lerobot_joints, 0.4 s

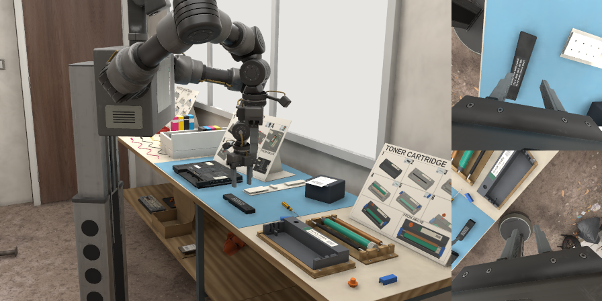R joints 127 41 -122 123 -70 19 -12, 450 -291 1142, 0 0 -100, 0 -100 0, 30. L joints 80 26 -112 119 -71 -20 128, 386 182 887, 0 0 -100, 80 60 0, 58. Torso joints 836. Base. Camera 500 -1608 1457, -10 97 -24, 100 10 0
{"right_j1.pos": 126.6, "right_j2.pos": 40.6, "right_j3.pos": -121.9, "right_j4.pos": 122.7, "right_j5.pos": -69.9, "right_j6.pos": 19.2, "right_j7.pos": -12.1, "right_grip.pos": 28, "left_j1.pos": 80.2, "left_j2.pos": 26.0, "left_j3.pos": -111.8, "left_j4.pos": 119.4, "left_j5.pos": -71.3, "left_j6.pos": -20.4, "left_j7.pos": 128.4, "left_grip.pos": 53, "t1.pos": 835.6, "forward.pos": 0.0, "left.pos": 0.0, "turn_left.pos": 0.0}

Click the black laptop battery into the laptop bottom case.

{"right_j1.pos": 126.6, "right_j2.pos": 40.6, "right_j3.pos": -121.9, "right_j4.pos": 122.7, "right_j5.pos": -69.8, "right_j6.pos": 19.2, "right_j7.pos": -12.1, "right_grip.pos": 28, "left_j1.pos": 75.9, "left_j2.pos": 21.3, "left_j3.pos": -112.7, "left_j4.pos": 115.0, "left_j5.pos": -69.9, "left_j6.pos": -23.6, "left_j7.pos": 124.4, "left_grip.pos": 53, "t1.pos": 835.7, "forward.pos": 0.0, "left.pos": 0.0, "turn_left.pos": 0.0}
